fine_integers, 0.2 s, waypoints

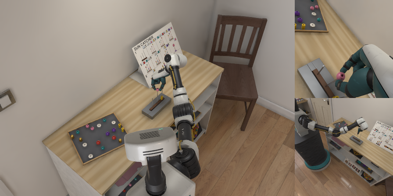R 525 -554 965, -8 12 -99, 83 56 0, 7, tips 15 32 124, 15 62 125, 6 45 63, -10 42 56, -22 42 51. Base. Camera -230 302 2063, 49 -50 -72, -71 -70 0
52519,-55381,96532,-14225,-26604,-988,703,1526,3183,12434,1530,6226,12544,643,4546,6267,-1046,4226,5593,-2176,4160,5105,0,0,0

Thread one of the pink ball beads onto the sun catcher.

52503,-55357,96027,-14225,-26606,-989,0,1606,4021,12227,1630,5432,12319,638,4508,6288,-1069,4253,5555,-2090,4081,5186,15,-1,1
